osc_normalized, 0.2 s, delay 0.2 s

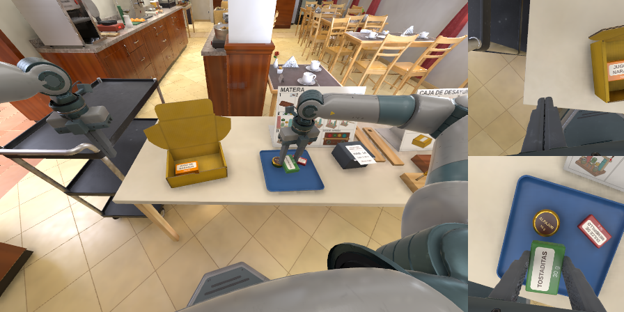R 489 -359 95, 0 0 -100, -9 -100 0, 54. L 612 295 198, 0 0 -100, -4 -100 0, 0. Base. Head -15 48. Camera 132 -22 606, 64 -18 -74, -27 -96 0

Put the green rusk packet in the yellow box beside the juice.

[0.135, 0.254, 0.039, 0.008, 0.001, 0.023, 0.25, 0.000, 0.000, 0.000, 0.000, 0.000, 0.000, 0.92, 0.000, 0.000, 0.000, 0.000, 0.000]
